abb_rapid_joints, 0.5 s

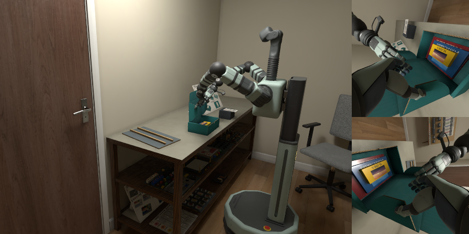R joints 123 38 53 108 22 -9 -115, 537 -73 974, 49 2 -87, -4 100 0, 61, tips 14 2 104, 17 77 106, 4 76 105, -11 77 102. L joints 129 31 42 108 11 -9 -108, 533 59 972, 48 -2 -88, 4 100 0, 61, tips 14 -2 104, 18 -76 105, 3 -77 105, -10 -77 102. Torso joints 702. Base. Camera -178 1650 1413, 47 -83 -29, -87 -50 2
T_ROB_R: MoveAbsJ [122.7,38.1,53.3,107.8,21.7,-8.9,-115.4], vmax, fine, tool0;
T_ROB_R: g_MoveTo 61.4;
T_ROB_R: Set_thumb [13.6,2.4,104.5];
T_ROB_R: Set_index [17.5,76.5,105.6];
T_ROB_R: Set_middle [3.6,76.2,105.4];
T_ROB_R: Set_ring [-10.8,77.4,102.1];
T_ROB_L: MoveAbsJ [129.0,31.2,42.3,108.2,10.9,-9.2,-108.2], vmax, fine, tool0;
T_ROB_L: g_MoveTo 61.2;
T_ROB_L: Set_thumb [13.7,-2.5,104.5];
T_ROB_L: Set_index [17.8,-75.9,105.4];
T_ROB_L: Set_middle [3.1,-76.5,105.1];
T_ROB_L: Set_ring [-10.5,-76.9,101.9];
Set_torso [701.5];
Set_base [0.0,0.0,0.0];

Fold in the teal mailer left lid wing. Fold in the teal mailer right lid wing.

T_ROB_R: MoveAbsJ [126.3,40.2,55.1,108.8,24.8,-11.5,-113.9], vmax, fine, tool0;
T_ROB_R: g_MoveTo 59.1;
T_ROB_R: Set_thumb [13.0,3.5,104.5];
T_ROB_R: Set_index [17.4,76.5,105.2];
T_ROB_R: Set_middle [3.6,76.6,105.4];
T_ROB_R: Set_ring [-10.8,77.5,102.0];
T_ROB_L: MoveAbsJ [133.5,32.6,42.6,109.1,13.1,-12.0,-105.8], vmax, fine, tool0;
T_ROB_L: g_MoveTo 59.0;
T_ROB_L: Set_thumb [12.4,-3.4,104.5];
T_ROB_L: Set_index [17.8,-75.8,105.4];
T_ROB_L: Set_middle [3.0,-75.7,105.1];
T_ROB_L: Set_ring [-10.6,-77.7,101.9];
Set_base [-0.1,0.0,0.0];
